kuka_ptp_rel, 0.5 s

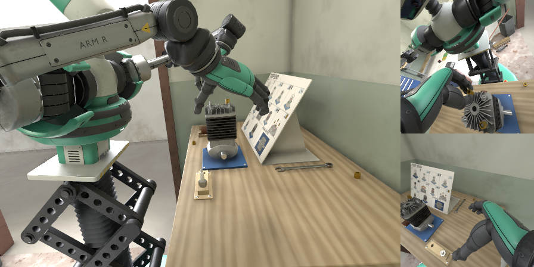R joints 88 92 -65 128 108 -53 39, 420 -206 250, -8 57 -82, 99 15 0, 96, tips 15 -17 120, 21 111 121, 4 111 122, -13 112 119, -28 109 99. L joints 112 40 -89 95 141 -103 -91, 382 107 247, -1 0 -100, 90 43 -1, 7, tips 14 -34 125, 24 -57 126, 6 -56 124, -10 -41 60, -21 -40 55. Torso joints 248. Base. Camera 374 -680 347, -4 95 -30, 100 1 -9

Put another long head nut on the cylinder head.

R: PTP_REL {A1 -0.16, A2 0.09, A3 -0.16, A4 0.06, A5 -0.06, A6 0.22, A7 -0.11}
L: PTP_REL {A1 -1.79, A2 -5.80, A3 0.21, A4 -2.77, A5 -1.59, A6 2.48, A7 1.03}
L: GRIP(0.0)
L: SET_thumb({thumb_x 0.0, thumb_y -1.1, thumb_z 0.0})
L: SET_index({index_x -0.1, index_y 1.4, index_z -0.8})
L: SET_ring({ring_x -0.1, ring_y -0.2, ring_z 1.3})
L: SET_little({little_x -0.3, little_y -0.1, little_z 1.0})
SET_torso({t1 1.2})
